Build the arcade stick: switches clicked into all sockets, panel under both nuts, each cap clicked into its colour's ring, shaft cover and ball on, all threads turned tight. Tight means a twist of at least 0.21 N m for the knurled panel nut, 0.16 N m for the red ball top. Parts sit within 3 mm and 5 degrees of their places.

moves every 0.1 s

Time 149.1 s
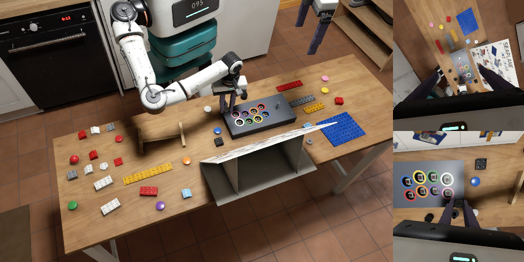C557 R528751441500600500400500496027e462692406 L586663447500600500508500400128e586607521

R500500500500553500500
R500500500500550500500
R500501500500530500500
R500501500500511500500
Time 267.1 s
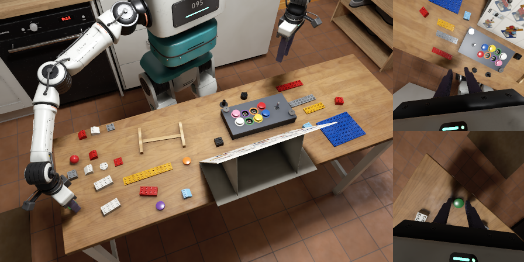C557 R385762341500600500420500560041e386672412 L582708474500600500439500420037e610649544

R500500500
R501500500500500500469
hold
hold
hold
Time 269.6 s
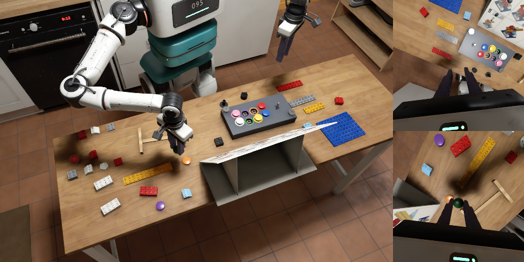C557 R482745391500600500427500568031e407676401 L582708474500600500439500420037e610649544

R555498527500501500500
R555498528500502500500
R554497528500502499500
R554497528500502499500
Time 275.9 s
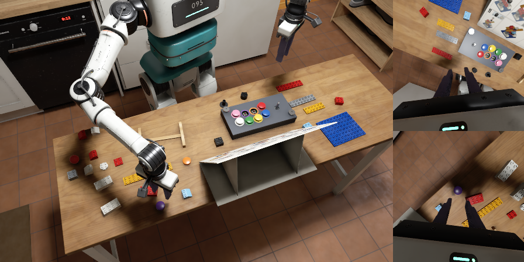C557 R466749348500600501412499548043e413676399 L582708474500600500439500420037e610649544

R491513475
R496512487
R499506496
R500501499499499500500
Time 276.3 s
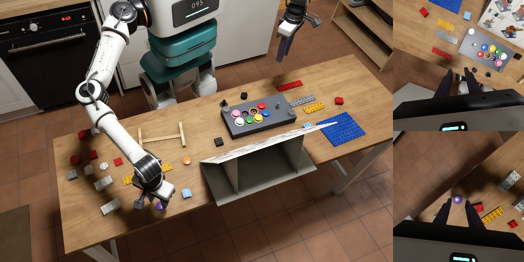C557 R464753341500600501411500546043e417677398 L582708474500600500439500420037e610649544

hold
R501500500
R502504500
R503511499
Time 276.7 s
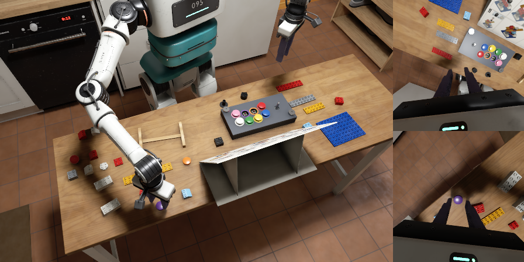C557 R464755340500600500411500546043e417678398 L582708475500600500439500420037e610649544

R502516499
R501516500
R500512500
R500508500
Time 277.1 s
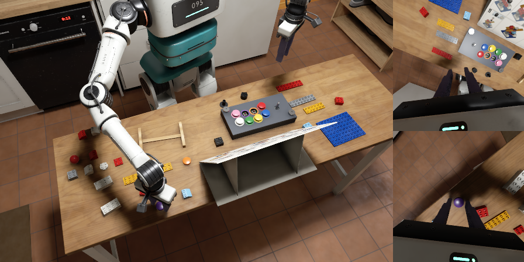C557 R464761340500600500411500546043e419680398 L582708474500600500439500420037e610649544

R500505500
hold
hold
R500499500500500500460
R500499500500500500460
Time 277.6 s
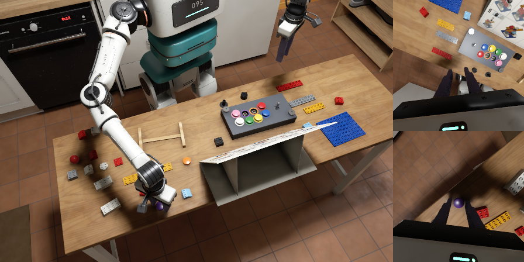C557 R464762340500600500411500546043e419681398 L582708474500600500439500420037e610649544

R500500500500500500460
R500500500500500500461
hold
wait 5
R500485500
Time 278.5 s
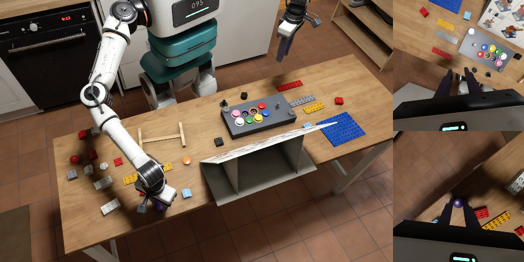C557 R464761340500600501411500546031e419681398 L582708474500600500439500420037e610649544

R501471503
R506471515500498500500
R511478530500495500500
R516486544500491501500e481493504
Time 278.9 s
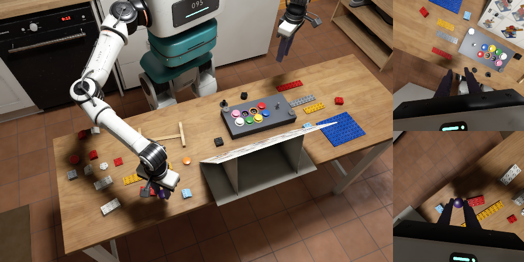C557 R468749349500600499409500541031e413677399 L582708474500600500439500420037e610649544

R519491554501486500500e483494504
R522495557502482500500
R525496557502480500500
R529497556501478500500
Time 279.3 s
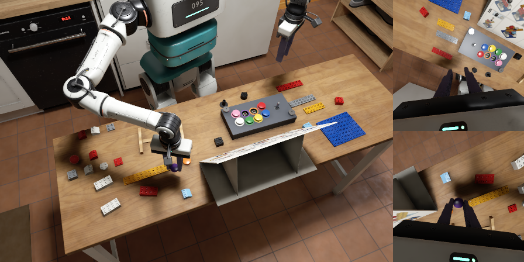C557 R478747374500600499401500514031e408675400 L582708474500600500439500420037e610649544

R532497554501478500500
R535497552501478500500
R538497549501478500500
R540497547501478500500
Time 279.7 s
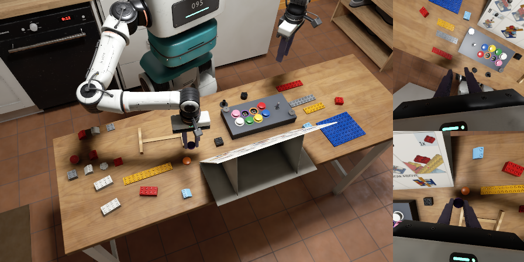C557 R494745397500600499402499480031e417678398 L582708474500600500439500420037e610649544

R541496546501478500500e543503494
R543496544501478500500
R545496542501479500500
R547497539500479500500
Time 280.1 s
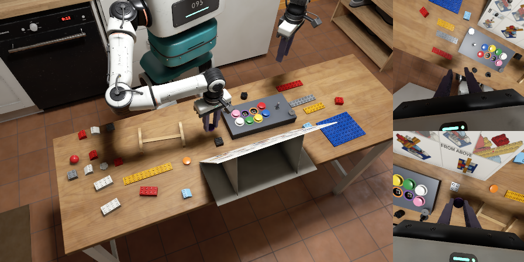C557 R513744416499600500414499449031e438680397 L582708474500600500439500420037e610649544

R549496537500478499500
R551496534500478499500
R552497531500479499500
R550500528500482499500
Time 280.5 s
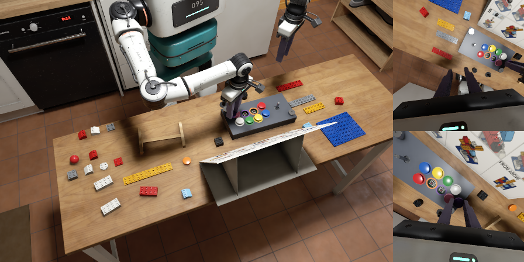C557 R536742431499600500436499423031e464679403 L582708475500600500439500420037e610649544

R546503524500485499500
R534508517500490499500
R521512510500494499500
R509509503
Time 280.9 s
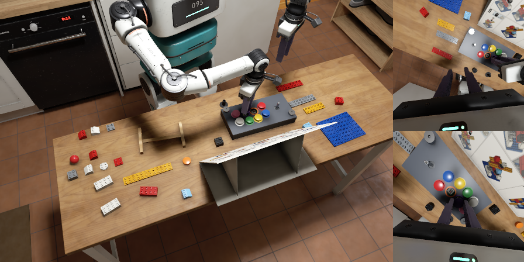C557 R549746438498600499447499415031e479679411 L582708475500600500439500420037e610649544

hold
hold
R500500500
hold
R499503500
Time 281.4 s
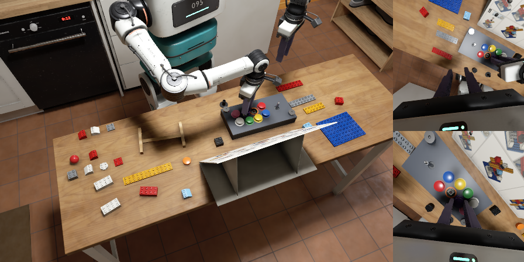C557 R549746438499600499447499415031e479680411 L582708474500600500439500420037e610649544

R498507501
R498508501
R499508500
R499508500
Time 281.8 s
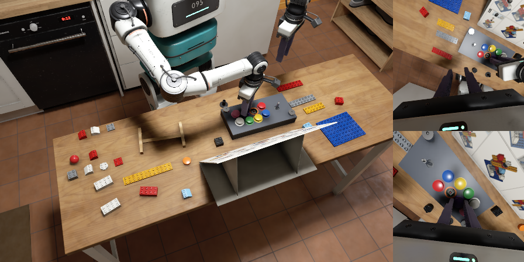C557 R548749438499600499447499415031e479681411 L582708475500600500439500420037e610649544

R500507500
R500506500
R500506500
R500508500
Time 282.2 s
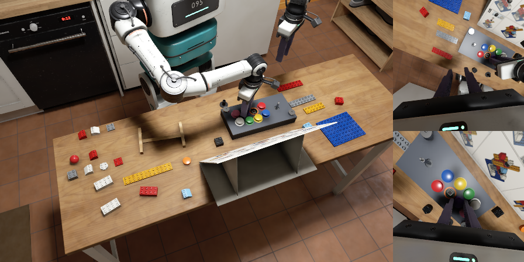C557 R548751438499600499447499415031e479682412 L582708475500600500439500420037e610649544

R500510500
hold
hold
R499506500
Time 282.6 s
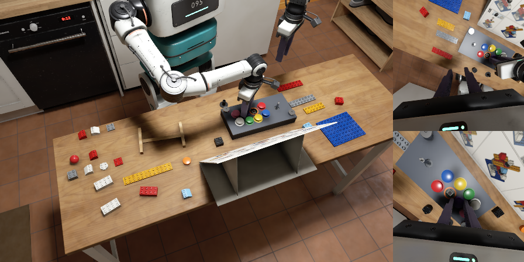C557 R548751438499600499447499415031e479682412 L582708475500600500439500420037e610649544

R499503500
R500500500501500500500
R500498500
hold
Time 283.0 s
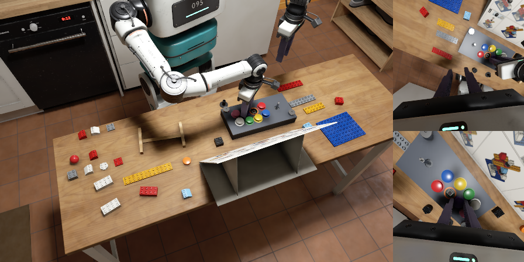C557 R548751438499600500447500415031e478682412 L582708474500600500440500420037e610649544

hold
R500498500500500500510
R500498500500500500506
hold
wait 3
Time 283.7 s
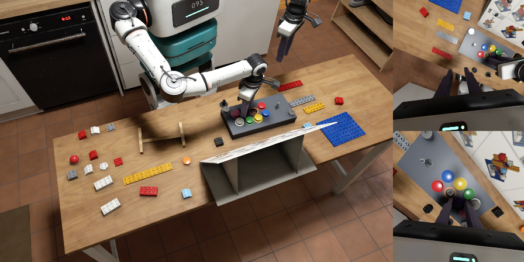C557 R548750438500600500447500415037e478682411 L582708475500600500439500420037e610649544

R498495499 L503496503
R496484497500499500500 L507487507
R487480489500498500506 L516485516
R472485477500497500500 L528491529
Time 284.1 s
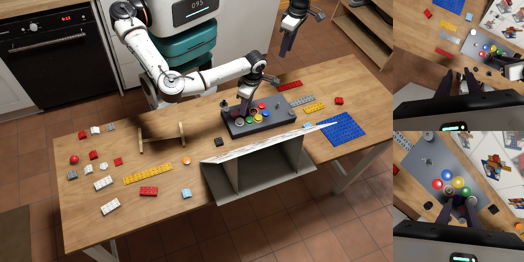C557 R546745435500600500448500415037e476679409 L586704478500600500439500420037e610649549

R462492467500496500500 L535498535
R457497463500495501500 L535503535
R455500461501495501500 L527508527
R454501461501495500500 L516513516
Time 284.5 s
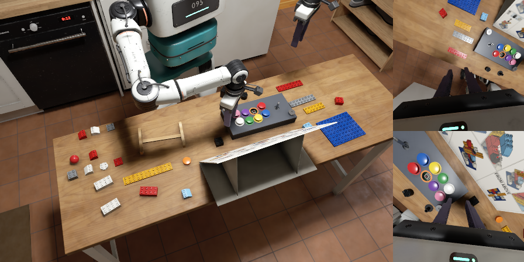C557 R527743419500600500454500411043e455677399 L600705493499600499439499420037e606654566

R454501461500495500500 L507513507
R454502461500494501500
R455504461500494501500
R455507461500495501500
